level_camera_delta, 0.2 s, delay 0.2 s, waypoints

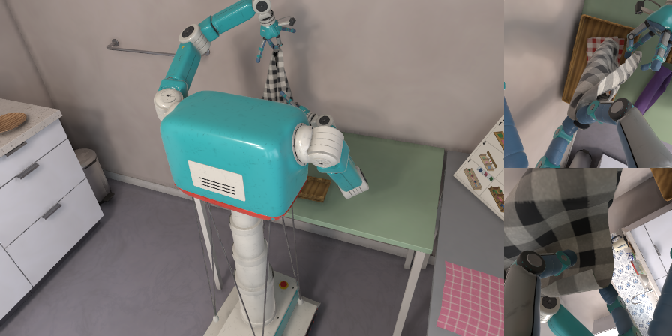R 61 842 1437, -75 -3 66, -64 25 -73, 35, tips 0 -24 124, 96 0 108, 0 25 123, -96 0 108. L 47 595 1492, 22 94 26, 59 8 -80, 0, tips 0 -5 113, 99 0 106, 0 -17 119, -96 0 108. Base. Camera 1095, -6 62 78, 100 9 0

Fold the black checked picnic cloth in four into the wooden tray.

R496500501500500500485t500508500m500492500r500500500 L500500500t500497498i499500501m500510495r500500500 B499500499
